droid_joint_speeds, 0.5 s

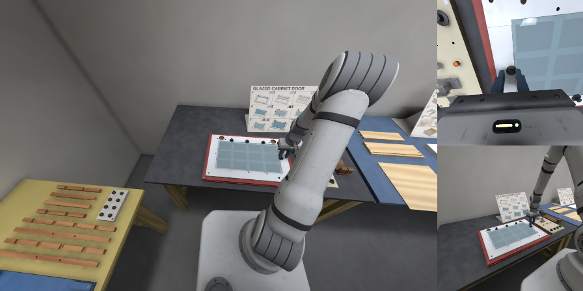R joints 25 34 116 0 29 -21, 485 -200 63, 0 0 -100, 7 100 0, 24. Torso joints 513. Base. Camera 0 152 738, 63 2 -78, 3 -100 0

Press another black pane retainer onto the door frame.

[0.42, -0.09, 0.18, 0.00, -0.09, -0.42, 0.76, 0.000, 0.000, 0.000, 0.000]
